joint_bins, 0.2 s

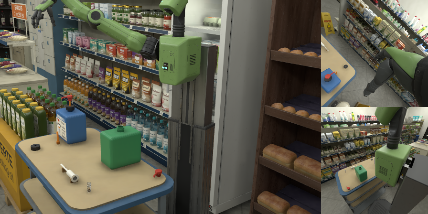R joints 127 53 21 -111 -53, 408 -645 632, 0 0 -100, 100 0 0, 96, tips 15 -12 123, 24 105 124, 6 106 125, -10 40 67. Torso joints 846. Base. Camera 1624 1112 801, -76 -59 -29, -62 79 2

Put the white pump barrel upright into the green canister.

128 128 128 128 128 255 128 128 128 128 128 128 128 128 128 128 128 128 128 124 128 140
